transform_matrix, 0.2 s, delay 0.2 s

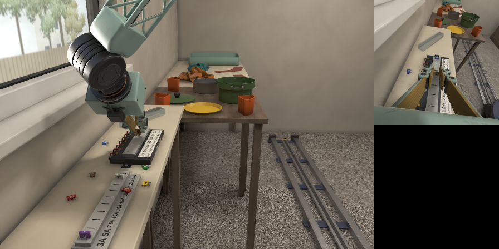R 946 -166 72, -2 -75 -66, -100 3 0, 18. Camera 734 696 376, 7 -94 -33, -100 -7 -1
matrix: -0.016 -1.000 -0.024 0.946 -0.657 0.029 -0.754 -0.166 0.754 0.004 -0.657 0.072; gripper: 0.018

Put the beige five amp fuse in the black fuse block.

matrix: -0.006 -1.000 -0.010 0.947 -0.643 0.011 -0.765 -0.169 0.765 0.002 -0.644 0.066; gripper: 0.012
